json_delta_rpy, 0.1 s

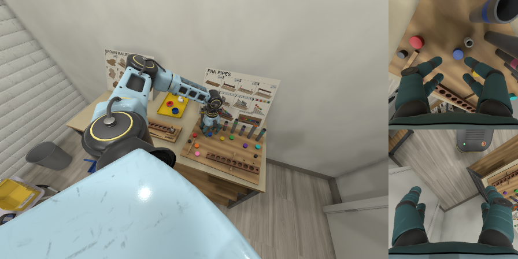R 366 -263 406, 0 0 -100, 0 100 0, 112, tips 19 -66 131, 19 66 131, -19 66 131, -19 -66 131. L 438 350 66, -3 -7 -100, 95 -30 -1, 39, tips 19 27 131, 19 -27 131, -19 -27 131, -19 27 131. Base. Head 52 53. Camera 99 59 663, 37 48 -80, 79 -61 0

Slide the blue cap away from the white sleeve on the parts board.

{"left": {"position": {"x": 0.4, "y": -0.5, "z": -0.4}}}
